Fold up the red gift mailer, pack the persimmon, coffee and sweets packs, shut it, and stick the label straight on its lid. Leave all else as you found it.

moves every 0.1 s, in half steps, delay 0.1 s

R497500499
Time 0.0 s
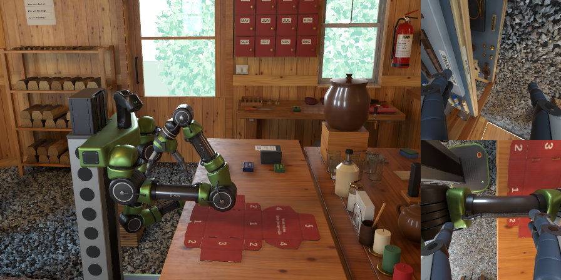C518 R459647621500600500600500497126t500425646i512574647m488574647e512669616 L474796787535588533406533509126t500575645i512426647m488426647e398754723

B498497499
B492489497
L497498499 B483477494
B474466492
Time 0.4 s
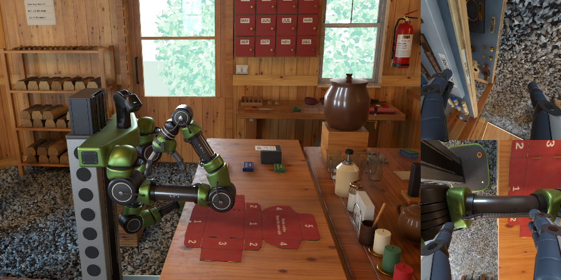C518 R457647619499600500600501497126t500425646i512574647m488574647e511669614 L473796784534588533406533509126t500575645i512426647m488426647e397754721

B468457489
B464452488
B463450487
R501498502 B463451487
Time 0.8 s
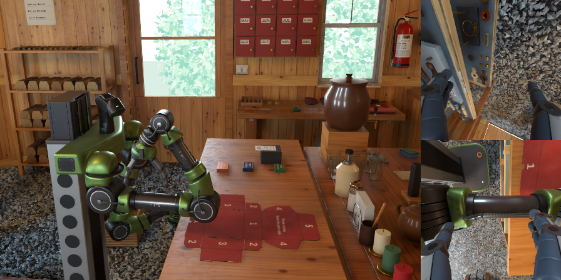C518 R439647598500600500600500493126t500425646i512574647m488574647e495669594 L461796764536588532407533513126t500575645i512426647m488426647e385754705

B466454488
B470460490
B471467488
B477478489
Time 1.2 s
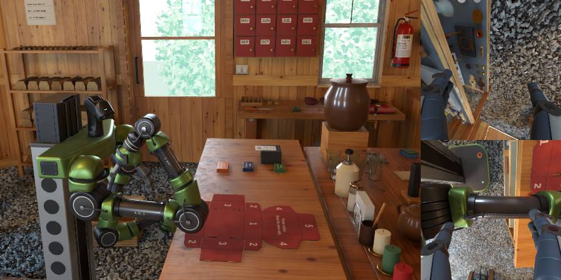C518 R429647582498600499600502491126t500426646i512574647m488574647e479668571 L453798746535589530406532515126t500575645i512426647m488426647e372753686

B489490496
hold
R535502526 L510536510 B503502501
hold
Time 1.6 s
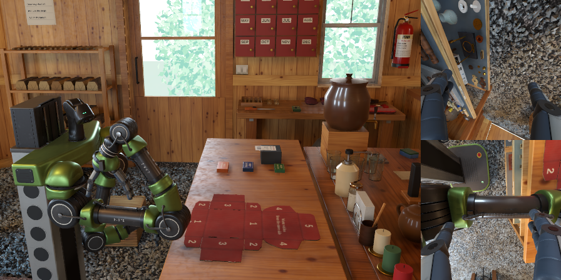C518 R417647574500600500599500489126t500425646i512574647m488574647e470668564 L445794739539587531408535517126t500575645i512426647m488426647e364753679

hold
hold
hold
hold
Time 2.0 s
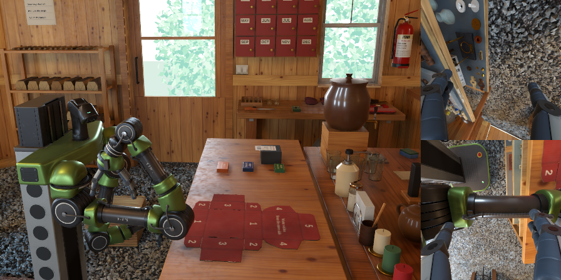C518 R418647574500600500599500489126t500425646i512574647m488574647e471668564 L447795739537588531407533516126t500575645i512426647m488426647e366754681

hold
hold
hold
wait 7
R499494498e501498502 L499492498e501494502
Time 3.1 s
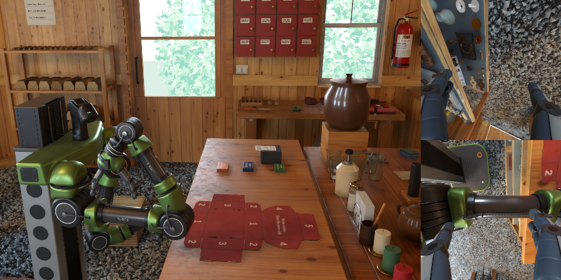C518 R418647574500600500599500489126t500425646i512574647m488574647e472668565 L447795739537588531407533516126t500575645i512426647m488426647e366754681

R499484498e501488502 L499482498e501484502
R496470498e501474502 L499470498e501472502
R496458498e501462502 L499458498e501460502
R496448498e501452502 L500446500e504452502
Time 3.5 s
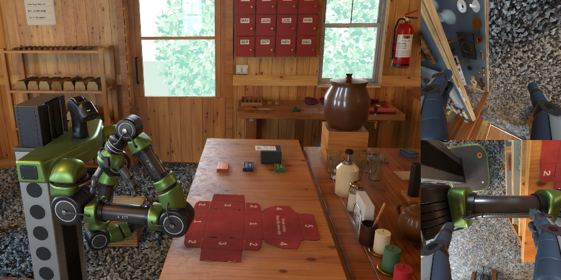C518 R418644574500600500599500489126t500425646i512574647m488574647e472666565 L447792739537588531407533516126t500575645i512426647m488426647e366752681

R499438498e501442502 L500436500e504446502
R499434498e501438502 L498432501e504444502
R498436497e501440502 L497436500e504444502
R496442498e500444500 L497440500e502446503
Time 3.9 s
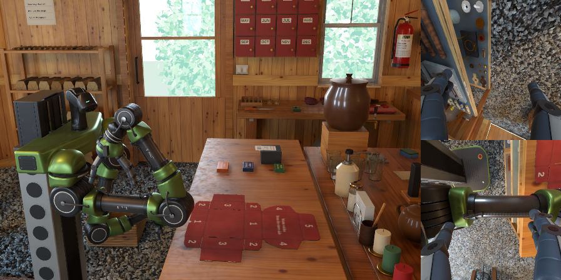C518 R418634574500600500599500489126t500425646i512574647m488574647e472657565 L447782739537588531407533516126t500575645i512426647m488426647e367743681

R496448498e500450500 L499446498e501446502
R498446497e501450502 L499446498e501446502
R499444498e501448502 L499444498e502446503
R499446498e501450502 L499444498e502446503
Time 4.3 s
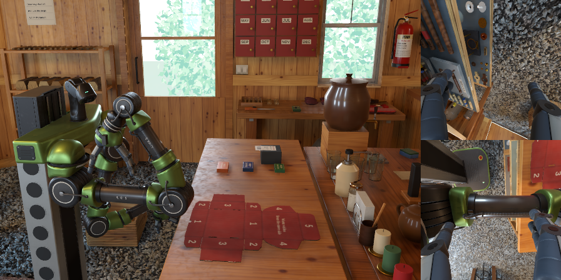C518 R418625574500600500599500489126t500425646i512574647m488574647e472647565 L447773739537588531407533516126t500575645i512426647m488426647e367734681

R497444500e500448503 L499442498e502446503
R496446498e501450502 L500444500e502446503
R496444498e500448500 L500442500e504446502
R498448497e500452500 L500446500e501446502
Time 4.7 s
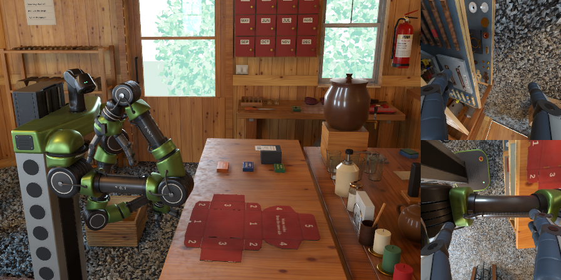C518 R418616574500600500599500489126t500425646i512574647m488574647e472638565 L447764739537588531407533516126t500575645i512426647m488426647e367725681

R498446497e500450500 L499444498e501446502
R498446497e501450502 L497444500e501446502
R496444498e501448502 L497444500e501446502
R496446498e500450503 L497446500e501446502
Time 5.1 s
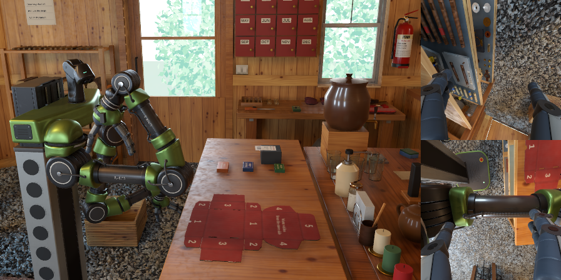C518 R418607574500600500599500489126t500425646i512574647m488574647e472629565 L447755739537588531407533516126t500575645i512426647m488426647e367717681

R497448500e500452503 L499448498e501446502
R499446498e500452503 L499446498e502446503
R498446497e501450502 L499444498e502446503
R498446497e500450500 L499444498e502446503
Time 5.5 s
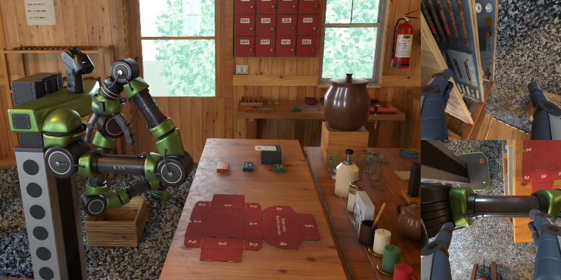C518 R418598574500600500599500489126t500425646i512574647m488574647e472621565 L447747739537588531407533516126t500575645i512426647m488426647e367708681

R496450498e500454500 L499446498e501446502
R496456498e500460503 L499454498e501446502
R496466498e500470503 L499464498e501452502
R498478497 L497476500e501468502
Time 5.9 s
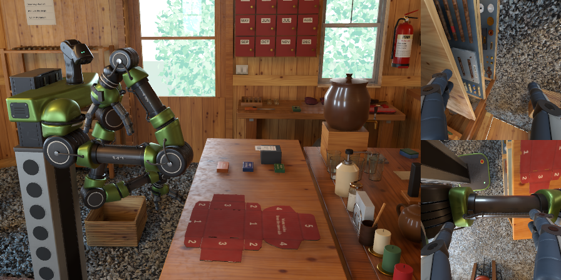C518 R418590574500600500599500489126t500425646i512574647m488574647e472612565 L447738739537588531407533516126t500575645i512426647m488426647e367699681

L497488500
hold
hold
hold
hold
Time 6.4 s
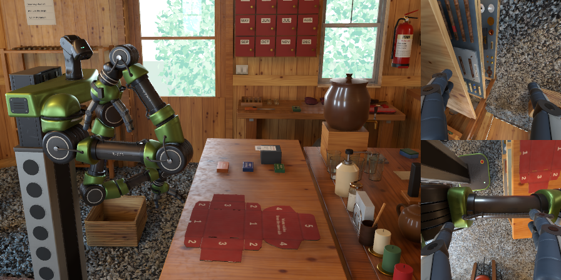C518 R418588574500600500599500489126t500425646i512574647m488574647e471610565 L447737739537588530407533516126t500575645i512426647m488426647e366695680

E509502
E533508
E565516
E592523
E603525
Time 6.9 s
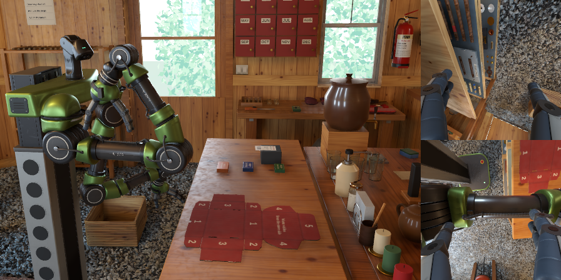C518 R418588574500600500599500489126t500425646i512574647m488574647e472610565 L447737739537588531407533516126t500575645i512426647m488426647e366695680

E592522
E562515
hold
hold
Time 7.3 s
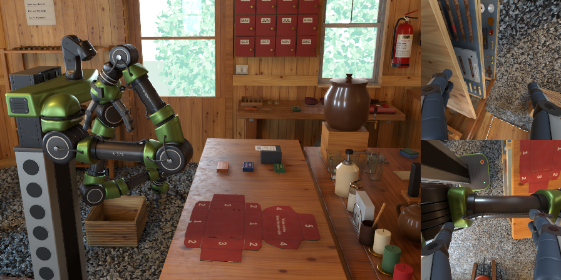C518 R418588574500600500599500489126t500425646i512574647m488574647e472610565 L447736739537588531407533516126t500575645i512426647m488426647e366695680

hold
hold
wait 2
R502492498501500510500t500503500i500497500m500497500 L509476525503492492500t500497500i500504500m500504500
R506486497504502518500t500511500i500489500m500489500 L518454552506482485500t500488500i500512500m500512500
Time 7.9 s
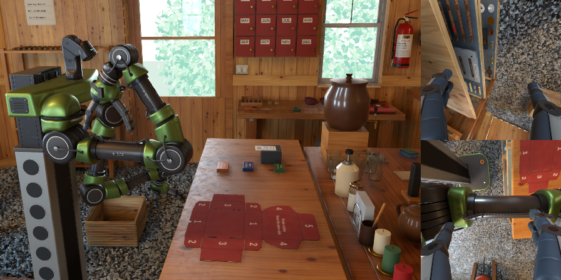C518 R418588574500600500599500489126t500425646i512574647m488574647e472610565 L447736739537588531407533516126t500575645i512426647m488426647e366695680

R510482497505502528500t500512500i500488500m500488500 L522436574510476479500t500488500i500512500m500512500
R510482495505502530500t500511499i500489499m500489499 L521432578512474479500t500489500i500511500m500511500
R506482495505502532500t500510499i500490499m500490499 L517430579514474478500t500489500i500511500m500511500
R504482496506502534500t500511500i500489500m500489500 L514428575514476478500t500489500i500511500m500511500
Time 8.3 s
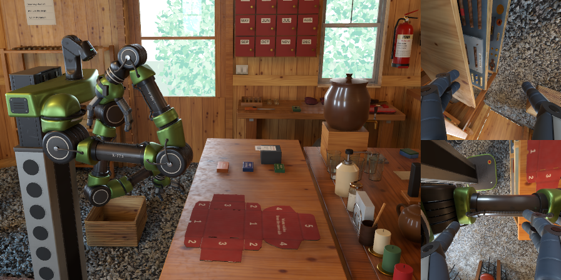C518 R420586574487599502599513489107t500437646i512561647m488561647e471613565 L450728749541583538409541508107t500563646i512439647m488439647e372696681

R502482498504504534500t500512500i500488500m500488500 L514428573514478478500t500489500i500511500m500511500
R502480498504504536500t500513500i500487500m500487500 L512428569512478479500t500489500i500511500m500511500
R500478498504502538500t500512500i500488500m500488500 L511430565512480479500t500489500i500511500m500511500
R500476498504502540500t500512500i500488500m500488500 L511430561514480478500t500489500i500511500m500511500
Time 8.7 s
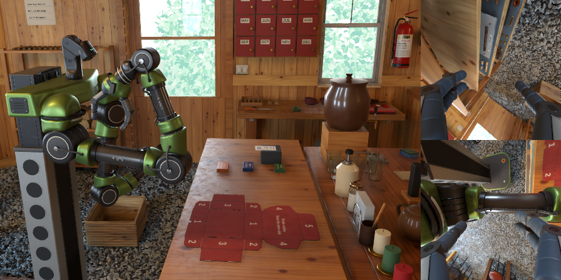C518 R420582574469595505594531488080t500451645i512548647m488548647e471619565 L453717762545575549414552500082t500550646i512451647m488451647e380698684

R498474498505502542500t500512500i500488500m500488500 L512430557514482478500t500489500i500512500m500512500
R498472498505502544500t500512500i500488500m500488500 L514430553514484478500t500489500i500511500m500511500
R496468498503502546500t500504500i500497500m500497500 L515432549512486479500t500492499i500506499m500506499
R498466498503502548500t500514497i500489498m500489498 L519432542512486477500t500497500i500503500m500503500
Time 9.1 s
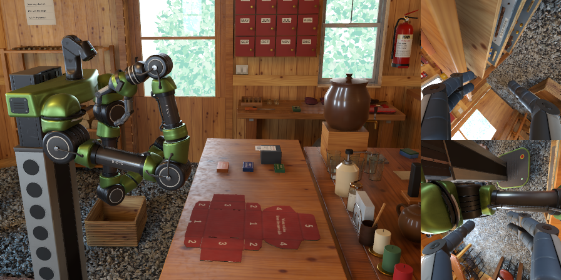C518 R420578574448585508584553488052t500465646i512534647m488534647e470625566 L455705772548565559422562495056t500537646i512465647m488465647e386699688

R498462498503500550500t500502500i500499500m500499500 L524432538512488477500t500493498i500506499m500506499
R500458500504500552500t500513497i500490498m500490498 L528434531512488477500t500483495i500514497m500514497
R502452500504498554500t500498501i500500501m500500501 L533436525510490477500t500495499i500504499m500504499
R506448499502498556500 L538438518509492475500t500505502i500497501m500497501
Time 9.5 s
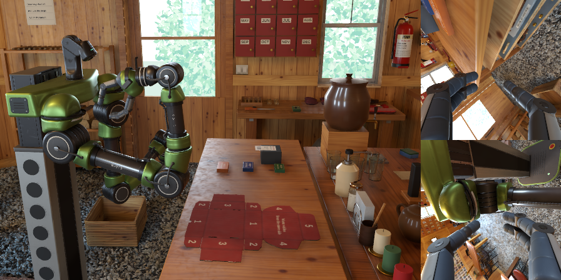C518 R419572575427567509567574488038t500473644i512528646m488528646e468633567 L459695779551555566430572494039t500528644i512472646m488472646e391699693

R510444499503498560500 L545440511507496475500t500510503
R516442498503498562500 L551442504507496473500
R522438498501496564500 L558446496505498473500t500502500
R530436497501494566500 L563448487503500474500
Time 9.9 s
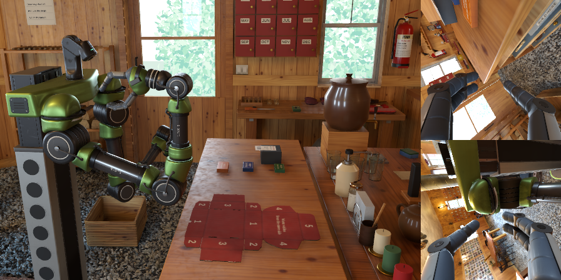C518 R421562575409540509539591490039t500472645i512528647m488528647e465641569 L466685781555545570441581494045t500532646i512470647m488470647e396699697

R538434498502494570500 L570452478501502474500
R546434499502492572500 L575454470501504472500
R558436500502492574500 L582460459497504470500
R568438499502490574500 L585462450495506470500
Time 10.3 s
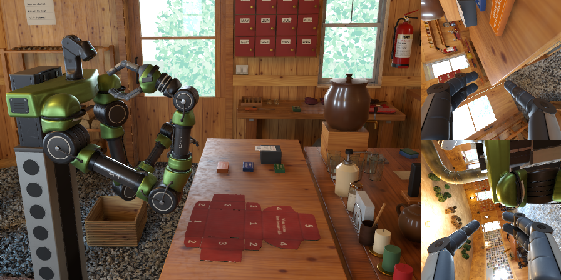C518 R427551575400503506503600491039t500471645i512528647m488528647e461650572 L478677779561535571454589496046t500532645i512470647m488470647e400698700

R580444497502488576500 L588466440493508471500
R590450498503486578500 L591470434491508471500
R601458501503484578500 L592474423487508471500
R609468504503484580500 L591478416483510472500
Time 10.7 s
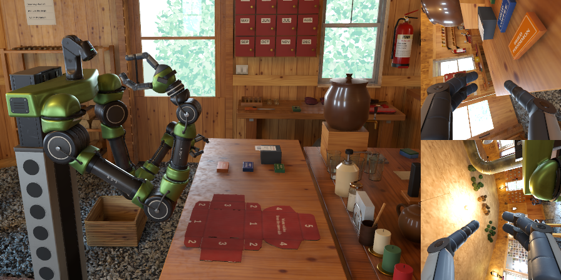C518 R439540575407462500462592491039t500471645i512528647m488528647e456659576 L492671770568527568469595494046t500532645i512470647m488470647e405698701

R617482505505482580500 L590482408481510474500
R626494508505482582500 L590486400479510474500
R630510512505480582500 L587490394477510474500
R632524516505480582500 L582492388473510477500
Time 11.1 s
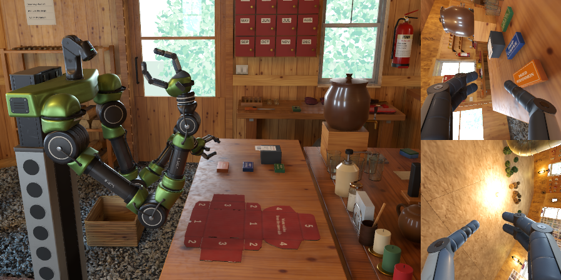C518 R459535576433426490427567487039t500471645i512528647m488528647e450667580 L508668756575523562483597485046t500532645i512470647m488470647e410697701

R633542518507480582500 L578496385472508479500
R631556522507480580500 L573498381468508481500
R628574528507480580500 L567502380466506482500
R622588533507480580500 L561504379466506484500
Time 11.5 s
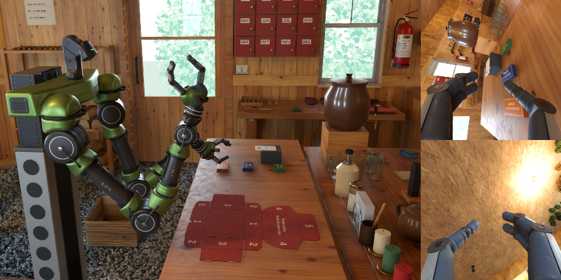C518 R482540579474405483407529479039t500471645i512528647m488528647e442675584 L521667738580522555494595471046t500532645i512470647m488470647e415696698

R615602536509482580500 L555506377464504486500
R605614539509484578500 L551506380462504488500
R593626542508484576500 L545508382461502490500
R581634543508484574500 L542510385461502492500
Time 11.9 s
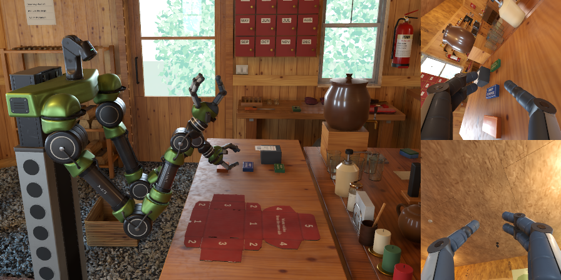C518 R503555584519404478405488470039t500471645i512528647m488528647e433682588 L532669718583526549501588452046t500532645i512470647m488470647e419695695

R570642547508486572500 L536512387461500494500
R558646548508486572500 L530512392461498496500
R546650549508488570500 L527512396460496498500
R532652549505490568500 L523512401460496500500
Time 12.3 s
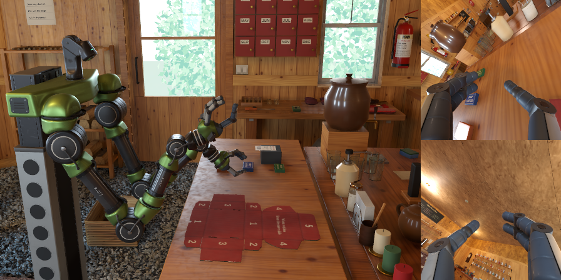C518 R517578592557421477420454461039t500471645i512528647m488528647e425687591 L538671700584533543504575434046t500532645i512470647m488470647e423693691

R519652548505492566500 L522512405460496502500
R507652547505492564500 L520510409460494504500
R497650547503494560500 L517510416460492504500
R489648543502494558500 L515510420460492506500
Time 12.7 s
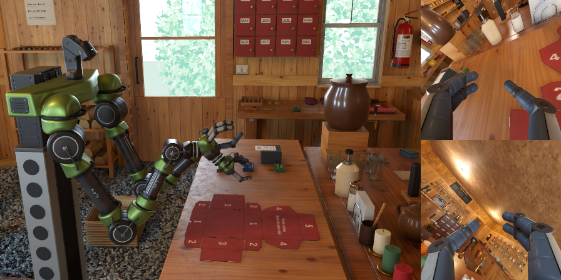C518 R522604600583448479445430456039t500471645i512528647m488528647e417691593 L542673684582543537506559419046t500532645i512470647m488470647e427692688

R478644541500496556500 L514508424460490506500
R470640539500496556500 L514506428461490508500
R464636538500498554500 L513504432461488508500
R458632537498500553500 L513504436461488508500
